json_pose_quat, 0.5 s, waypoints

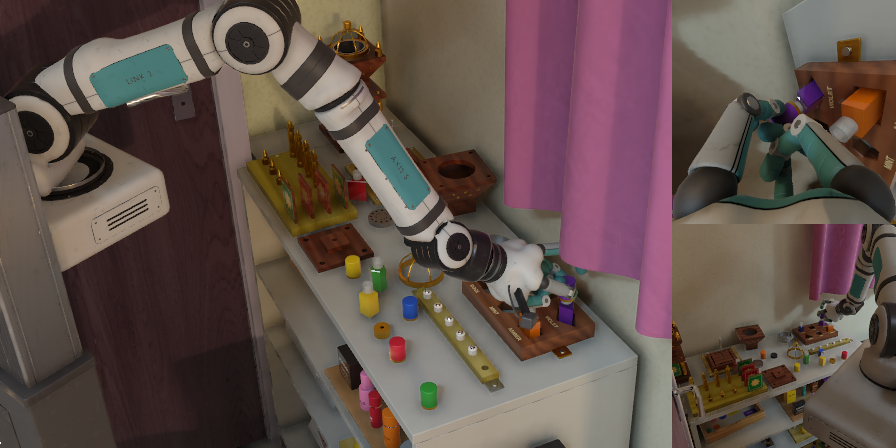R 544 -567 88, 73 -36 -59, 25 93 -27, 20, tips 0 -12 145, -21 7 88, -10 -14 112, -15 20 151, -39 -13 146. Base. Camera -594 -1286 1115, 57 61 -55, 69 -72 -8
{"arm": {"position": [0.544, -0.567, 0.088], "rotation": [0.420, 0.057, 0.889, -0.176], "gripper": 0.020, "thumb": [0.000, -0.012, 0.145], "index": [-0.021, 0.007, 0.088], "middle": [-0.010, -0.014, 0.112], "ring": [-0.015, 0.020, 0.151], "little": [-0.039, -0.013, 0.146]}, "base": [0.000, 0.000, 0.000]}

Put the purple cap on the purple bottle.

{"arm": {"position": [0.546, -0.563, 0.085], "rotation": [0.394, 0.225, 0.850, -0.267], "gripper": 0.006, "thumb": [0.000, -0.006, 0.142], "index": [-0.020, 0.007, 0.093], "middle": [-0.012, -0.016, 0.105], "ring": [-0.010, 0.012, 0.147]}}
